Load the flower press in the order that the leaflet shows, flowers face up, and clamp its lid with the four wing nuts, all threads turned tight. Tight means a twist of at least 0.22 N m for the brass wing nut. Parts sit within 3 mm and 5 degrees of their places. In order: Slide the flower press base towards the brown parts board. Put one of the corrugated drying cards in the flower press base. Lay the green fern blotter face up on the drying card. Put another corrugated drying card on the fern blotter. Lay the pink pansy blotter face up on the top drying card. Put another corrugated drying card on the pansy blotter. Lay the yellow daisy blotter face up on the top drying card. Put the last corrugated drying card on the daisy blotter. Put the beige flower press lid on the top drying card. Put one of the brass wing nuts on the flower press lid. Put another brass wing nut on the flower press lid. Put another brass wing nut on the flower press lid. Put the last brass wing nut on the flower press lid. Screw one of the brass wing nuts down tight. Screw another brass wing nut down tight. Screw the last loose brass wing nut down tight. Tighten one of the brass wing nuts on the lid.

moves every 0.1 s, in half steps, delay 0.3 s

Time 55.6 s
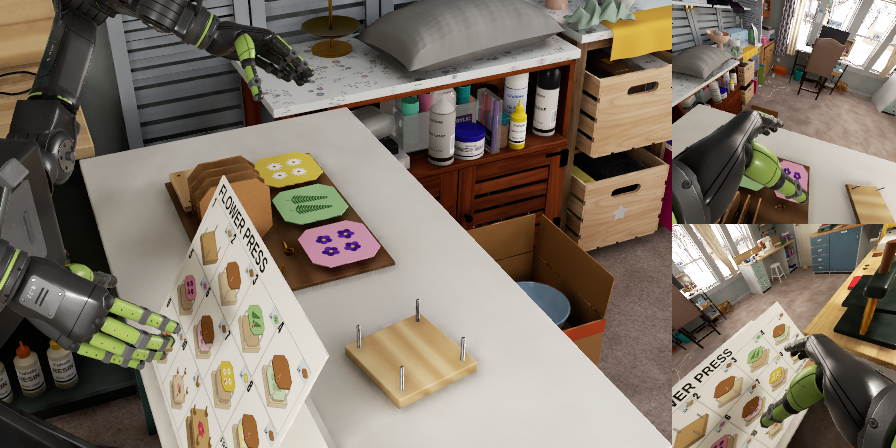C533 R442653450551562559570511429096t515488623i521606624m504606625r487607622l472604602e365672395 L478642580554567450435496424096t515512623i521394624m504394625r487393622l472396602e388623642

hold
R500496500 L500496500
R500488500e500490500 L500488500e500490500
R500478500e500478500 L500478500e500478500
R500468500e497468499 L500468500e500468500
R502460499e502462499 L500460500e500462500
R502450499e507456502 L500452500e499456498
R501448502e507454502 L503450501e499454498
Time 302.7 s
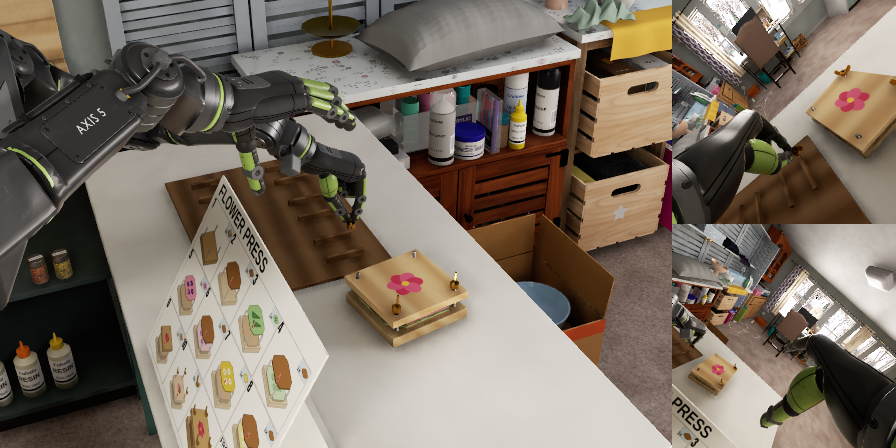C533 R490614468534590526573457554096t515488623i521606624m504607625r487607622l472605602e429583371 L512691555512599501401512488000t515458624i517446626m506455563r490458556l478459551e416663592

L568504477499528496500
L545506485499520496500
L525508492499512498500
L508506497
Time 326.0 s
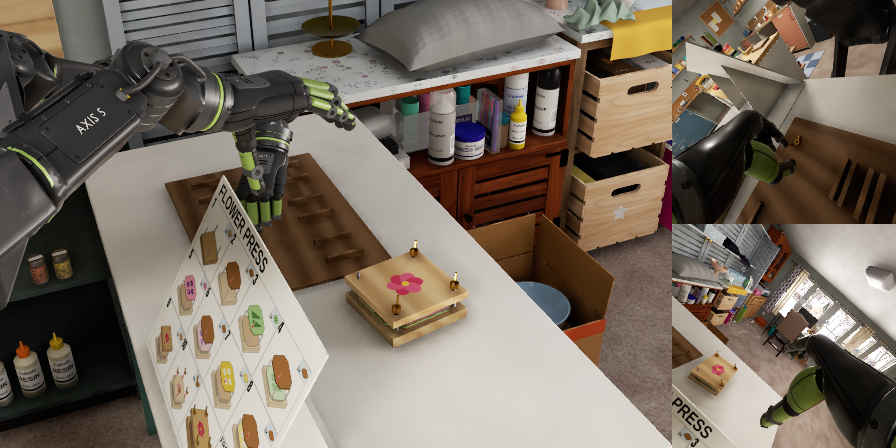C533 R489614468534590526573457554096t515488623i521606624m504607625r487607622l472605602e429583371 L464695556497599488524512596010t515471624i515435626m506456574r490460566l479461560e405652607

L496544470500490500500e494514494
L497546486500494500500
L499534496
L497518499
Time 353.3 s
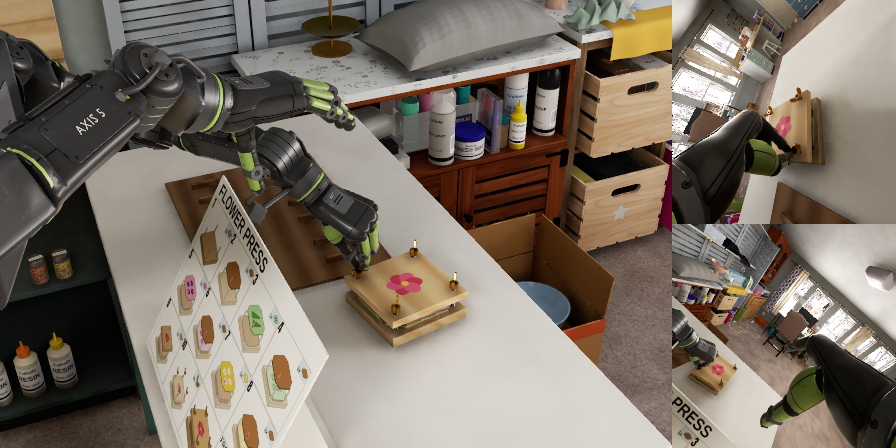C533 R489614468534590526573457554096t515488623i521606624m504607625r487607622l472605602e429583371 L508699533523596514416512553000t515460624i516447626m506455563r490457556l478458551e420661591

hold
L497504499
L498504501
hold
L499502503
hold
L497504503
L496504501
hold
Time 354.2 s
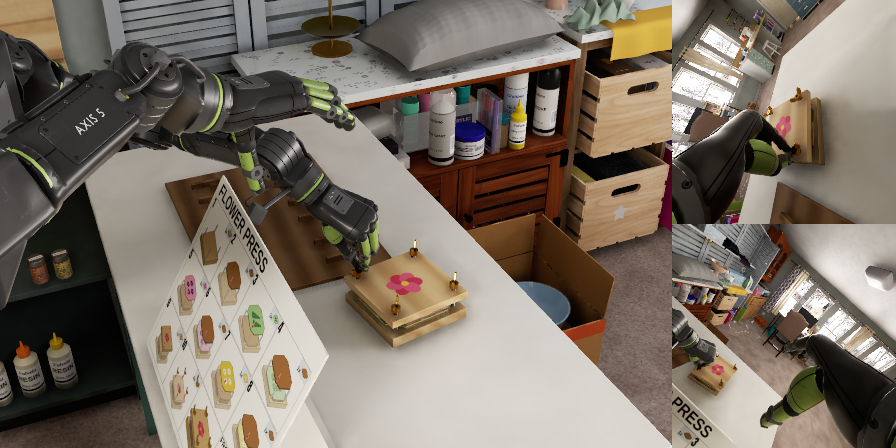C533 R489614468534590526573457554096t515488623i521606624m504607625r487607622l472605602e429583371 L508699533523596514416512553000t515460624i516448626m506455563r490457556l478458551e420661590

hold
hold
L498502501
hold
hold
hold
hold
hold
hold
hold
hold
hold
hold
hold
Lt502487495
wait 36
Lt502491497i502510496
Lt500497499i500503499
Lt500501500i500499500
Lt500503500i500497500
Lt500505500i499494500m500500501r500500501
Lt500512500i498488499m500499503r500501502l501502503
Lt500508500m500501506r500502506l501502506
Li499494500m500503506r500501504
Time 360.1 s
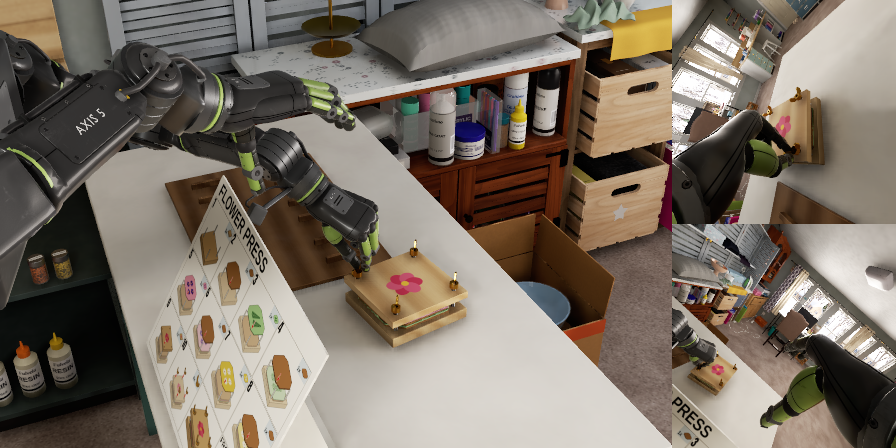C533 R490614468534590526573457554096t515488623i521606624m504607625r487607622l472605602e429583371 L508700533523596515416512553000t515463624i516444626m506455563r490457556l478458551e420662590

Lm500502506r500501506l500500502
Lm500500505r500501505l500500502
Li500501500
Ll500501502
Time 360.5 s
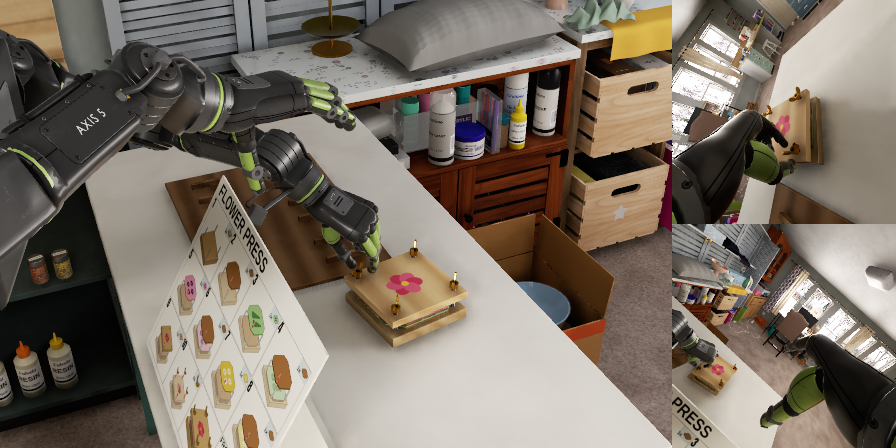C533 R489614468534590526573457554096t515488623i521606624m504607625r487607622l472605602e429583371 L508700533523596515416512553010t515471624i515434625m506457569r490459561l479461556e420662590

L498496501m500500501l500500502
L498488501
L498478501
L498472501
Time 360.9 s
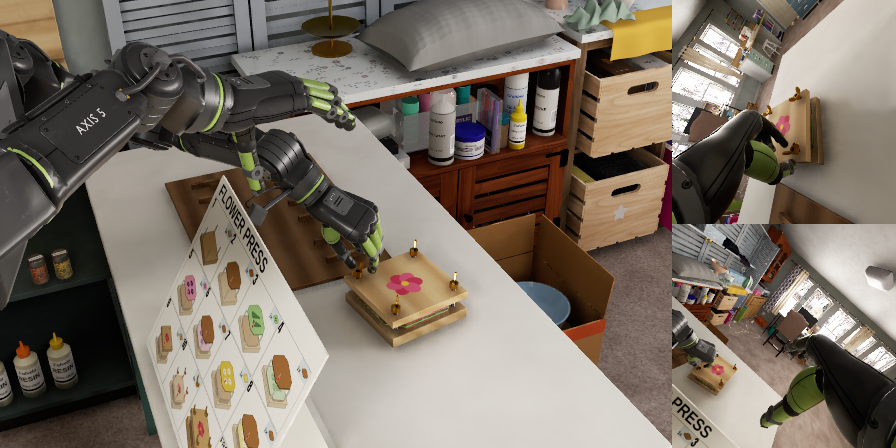C533 R490614468534590526573457554096t515488623i521606624m504607625r487607622l472605602e429583371 L508700533523596515416512553011t515471624i515435625m507456574r490460566l478461559e420662590

L498470501
L498472501500498500500
L497472505500496500500
L493462517498492501500
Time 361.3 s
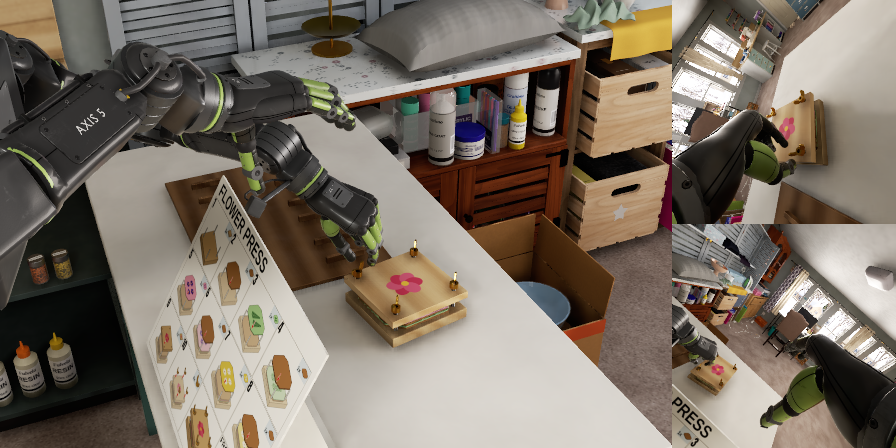C533 R490614468534590526573457554096t515488623i521606624m504607625r487607622l472605602e429583371 L508695533523596515416512553010t515471624i515435625m507457574r490460566l478461559e421660591

L489452531496484501500
L483448548494476502500
L479446564492470503500
L478448571493466504500
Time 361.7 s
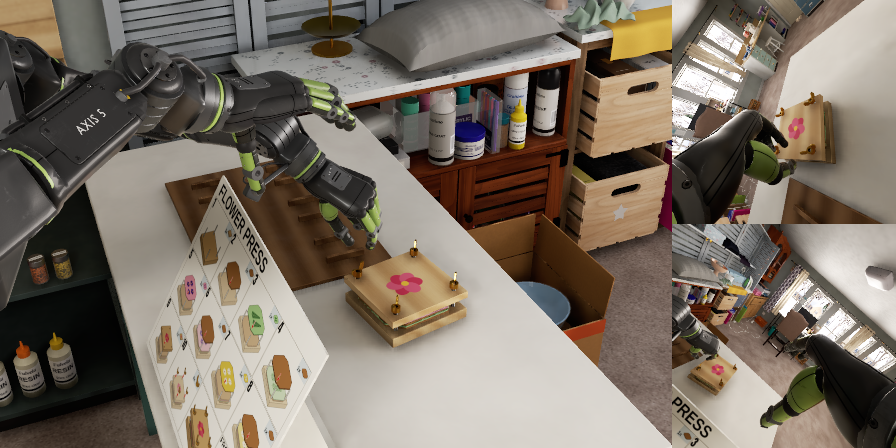C533 R490614468534590526573457554096t515488623i521606624m504607625r487607622l472605602e429583371 L507687537521597515412512547010t515471624i515435625m507457574r490460566l478461560e421657593

L476450573493464504500
L474452574491464505500
L474452574491464505500
L476450573492464503500
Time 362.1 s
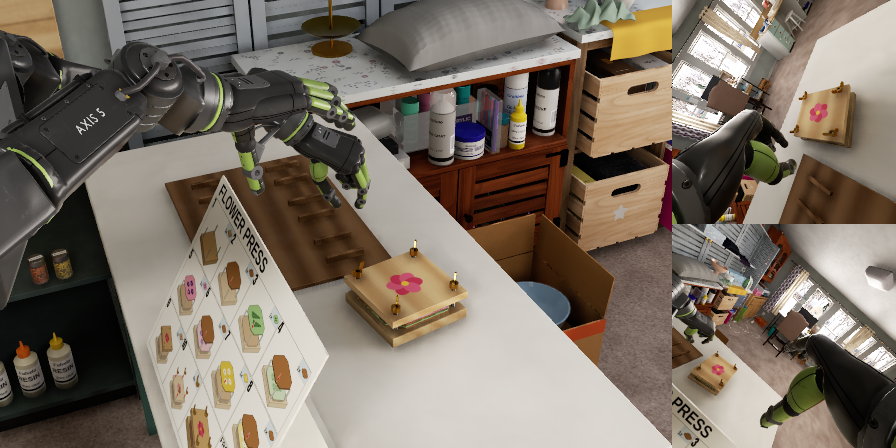C533 R489614468534590526573457554096t515488623i521606624m504607625r487607622l472605602e429583371 L502675554514598513403512520010t515471624i515435625m507457574r490460566l478461560e416653600

L476450573492464503500
L476450573493464504500
L474450574493464504500e482466523
L474452574493464504500
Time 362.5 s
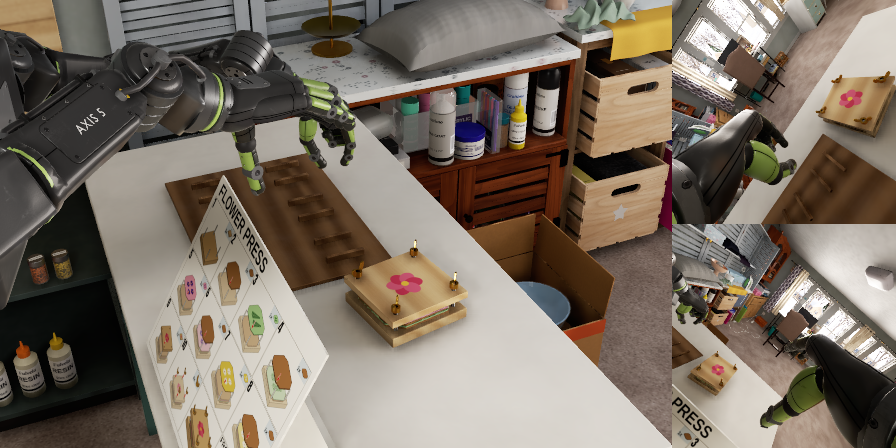C533 R489614468534590526573457554096t515488623i521606624m504607625r487607622l472605602e429583371 L496665570509599510401509493010t515471624i515435625m507457574r490460566l478461560e411648606

L474452574493464504500
L474450574493464504500
L476450573492464503500
L478456565492468503500
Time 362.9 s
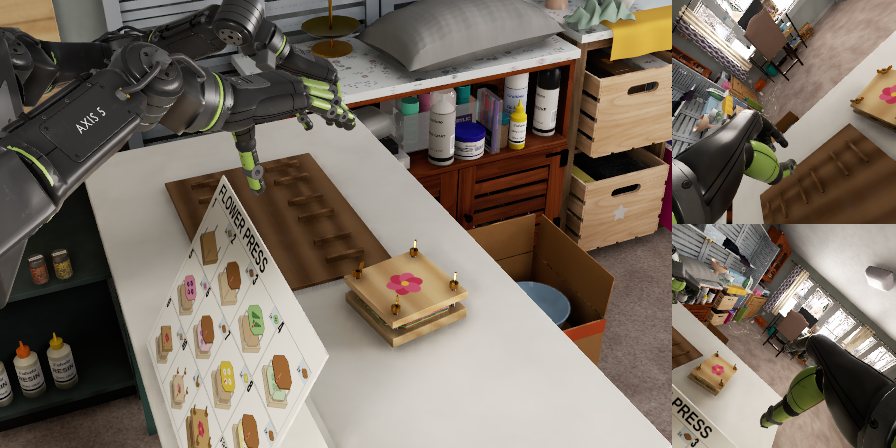C533 R489614468534590526573457554096t515488623i521606624m504607625r487607622l472605602e429583371 L491655586503600506406505466010t515471624i515435625m507457574r490460566l478461560e407641611

L480464553495474504500
L487474536497482503500
L493484522498488501500
L495490510
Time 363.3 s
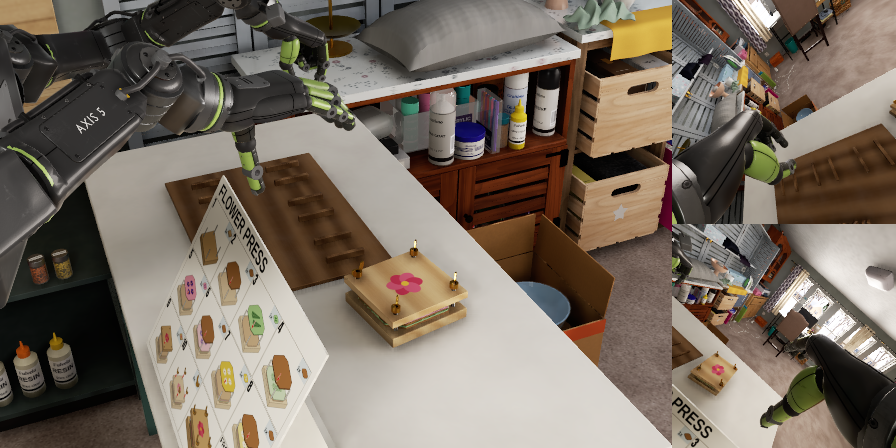C533 R489614469534590526573457554096t515488623i521606624m504607625r487607622l472605602e429583371 L487648598500600501415501448010t515471624i515435625m507457574r490460566l478461560e404636613

hold
hold
hold
hold
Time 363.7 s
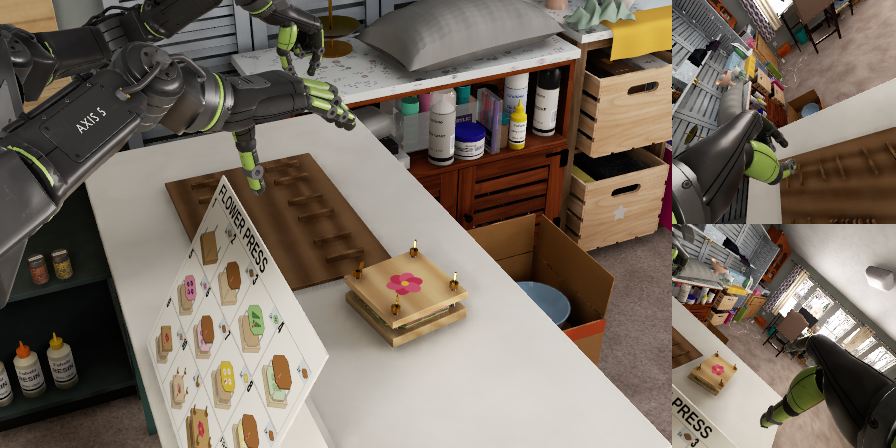C533 R489614468534590526573457554096t515488623i521606624m504607625r487607622l472605602e429583371 L486646601500600500418500443010t515471624i515435625m507457574r490460566l478461560e404635614

hold
L499498496
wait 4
B499501494
B498502482
B498504467
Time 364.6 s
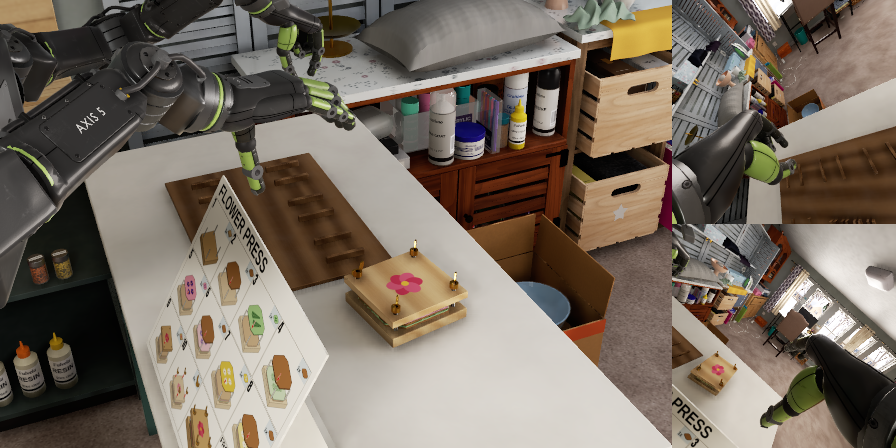C533 R489614468534590526573457554096t515488623i521606624m504607625r487607622l472605602e429583371 L486646600500600500417500444010t515471624i515435625m507457574r490460566l478461560e404635613

B497506454
B495507444
B494508436
B494509429
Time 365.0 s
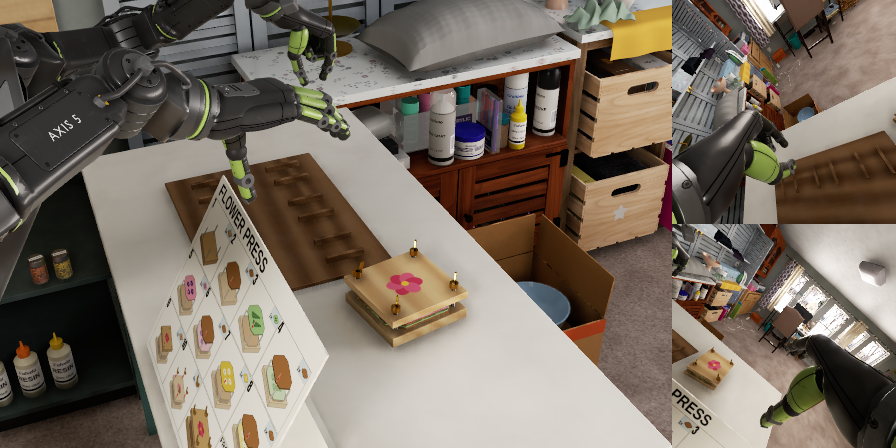C533 R486614458537590522578457545096t515488623i521606624m504607625r487607622l472605602e417583368 L497646589500600500412500453010t515471624i515435625m507457574r490460566l478461560e414635612

B494509425
B494509425
B495509428
B495508433
